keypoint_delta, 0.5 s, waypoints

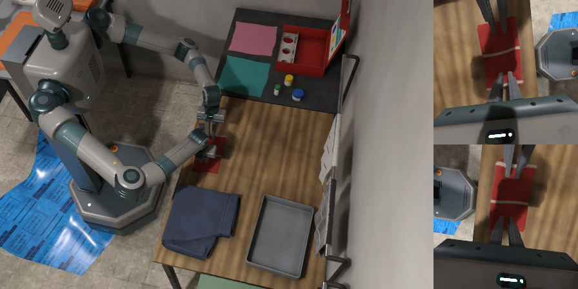R -94 1586 942, 4 98 21, 97 1 -22, 14. L -65 1586 1071, -6 98 -20, -98 -1 22, 14. Base. Camera 2436, -2 84 54, 100 2 0

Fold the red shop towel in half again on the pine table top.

R496533502503500500503499500 L495532501502501498502500498 B500500500
